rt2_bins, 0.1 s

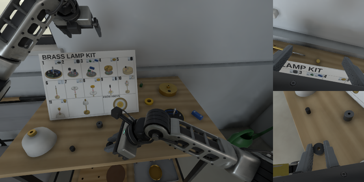R 314 133 848, 1 70 -71, 100 -1 0, 23. L 608 299 1139, 74 19 -64, 25 -97 0, 110. Base. Head 8 38. Camera 126 13 1242, 78 11 -61, 14 -99 0

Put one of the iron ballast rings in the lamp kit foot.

0 137 115 135 129 128 128 221 128 128 128 128 128 128 0 128 128 128 128 128
